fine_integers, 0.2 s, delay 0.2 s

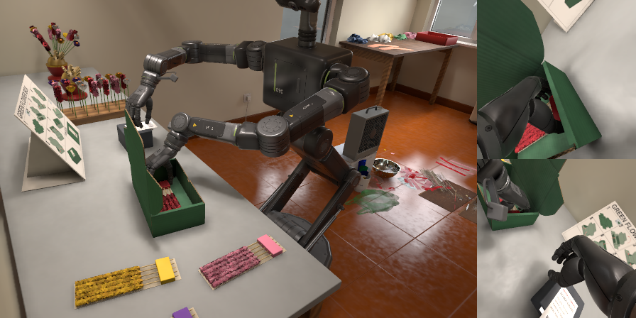R 515 -324 902, 0 0 -100, 94 35 0, 21, tips 15 29 124, 21 65 125, 4 65 125, -13 66 121, -27 68 109. L 584 -93 780, 4 17 -98, -97 24 0, 71, tips 16 -5 125, 21 -91 126, 4 -91 126, -12 -88 122, -27 -87 109. Base. Camera 1010 791 1439, -57 -65 -50, -77 64 6
51455,-32400,90167,-17904,-25786,-23,2126,1525,2892,12423,2071,6528,12500,440,6508,12506,-1272,6600,12136,-2708,6802,10946,58370,-9331,77990,-18525,23594,1621,7061,1583,-547,12499,2110,-9106,12571,406,-9110,12551,-1236,-8830,12152,-2749,-8678,10914,0,0,0

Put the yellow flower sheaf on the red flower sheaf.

51452,-32371,90189,-17908,-25797,-3,2160,1536,2860,12430,2069,6547,12504,441,6449,12426,-1274,6593,12139,-2707,6785,10944,58370,-9331,78034,-18540,23595,1611,8646,1584,364,12499,2111,-9845,12571,406,-9747,12542,-1237,-9787,12158,-2774,-9766,10575,-11,2,0
